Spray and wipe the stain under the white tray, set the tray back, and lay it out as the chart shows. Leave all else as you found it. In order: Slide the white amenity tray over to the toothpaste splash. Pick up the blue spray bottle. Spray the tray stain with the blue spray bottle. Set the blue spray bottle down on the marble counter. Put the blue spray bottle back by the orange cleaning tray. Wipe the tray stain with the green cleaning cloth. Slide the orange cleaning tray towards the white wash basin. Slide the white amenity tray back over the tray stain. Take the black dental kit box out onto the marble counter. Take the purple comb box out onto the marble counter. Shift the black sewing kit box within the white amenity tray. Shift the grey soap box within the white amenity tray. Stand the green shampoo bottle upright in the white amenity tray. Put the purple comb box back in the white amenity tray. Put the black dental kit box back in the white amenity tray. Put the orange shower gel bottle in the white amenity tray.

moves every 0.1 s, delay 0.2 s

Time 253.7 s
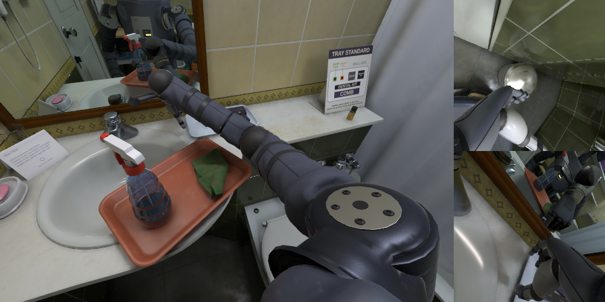C542 R454603408525597508471500596044t515506624i515587625m506544574r490540566l479539559e518581345 L415696225504520598548414515096t515512623i521394624m504394625r487393622l472396602e439605133 E456543

R518504505501500499500
R525502507501500497500
R533501509501500495500
R539501510502500493500e529497504
R541500510502500493500
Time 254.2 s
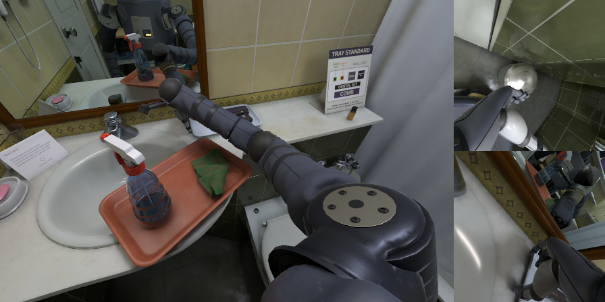C542 R463607410528596509471499596044t515506624i515587626m506544574r490540566l479539559e527583345 L415696225504520598548414515096t515512623i521394624m504394625r487393622l472396602e439605133 E456543

R542500511502500493500
R542500511502499493500
R541500511502499493500
R541500511502500493500i499501500
R541501511502500493500
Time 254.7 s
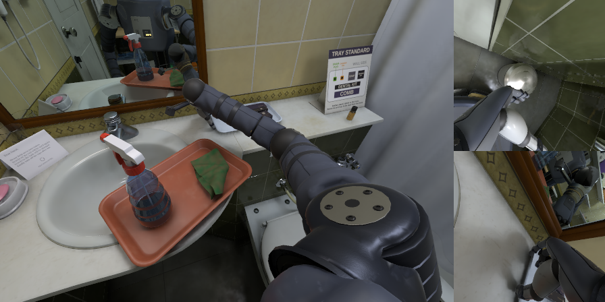C542 R486607416540591513470499595044t515506624i515587626m506544574r490540566l479539559e543581346 L415696225504520598548414515096t515512623i521394624m504394625r487393622l472396602e439605133 E456543

R541501510502499493500i499500500
R540500510502499493500
R537500510502500494500
R533500509502500495500
R527500508i501500500
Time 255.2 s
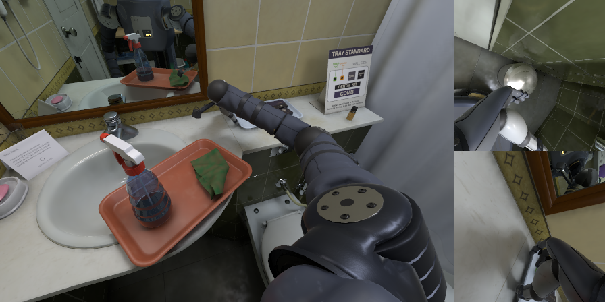C542 R509607421551584517469500595044t515506624i514588626m506544574r490540566l479539559e557578344 L415696225504520598548414515096t515512623i521394624m504394625r487393622l472396602e439605133 E456543

R520500506
R510500503
R503500501
Re501496501
hold
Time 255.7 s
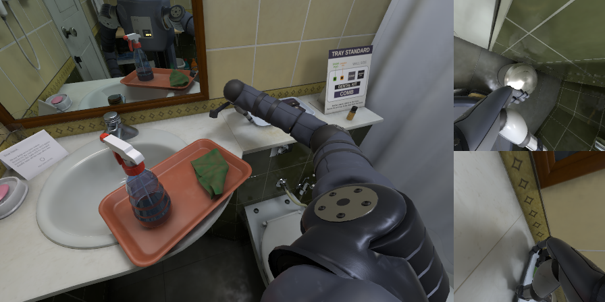C542 R520607424554582518469500595044t515506624i515587626m506544574r490540566l479539559e563576342 L415696225504520598548414515096t515512623i521394624m504394625r487393622l472396602e439605133 E456543

hold
R499490499t500497500i500503500
R499481500t500504500i500496500
R508477502501499499500t500512500i500489500
R519480505501497498500t500512500
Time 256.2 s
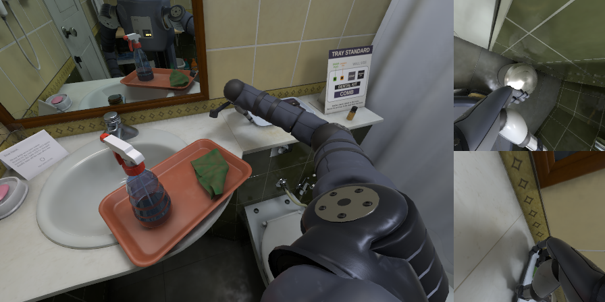C542 R520605424554582518469499595046t515505624i515589626m506544574r490540566l479539559e563574343 L415696225504520598548414515096t515512623i521394624m504394625r487393622l472396602e439605133 E456543

R532486510501495499500t500511500i500489500
R542492513501494499500t500507500i500495500
R544497513502494498500t500501500i500495500
R540500511502494498500t500502500
R530501508501496499500t500505499i500492499
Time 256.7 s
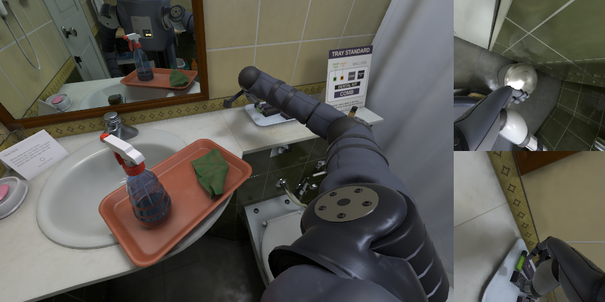C542 R535597429555580524462499592024t515520624i516574626m506544574r490540566l479539559e576567338 L415696225504520598548414515096t515512623i521394624m504394625r487393622l472396602e439605133 E456543

R519501506501498500500t501523494i502477493m500500497r500500498l500500498
R510501503501498500500t500505499i500495499m500500499r500501500l501500500
R505500501t499496501i499507501m500500501r500500501
Rt499488503m500500502r500500501l500500501
R500500500
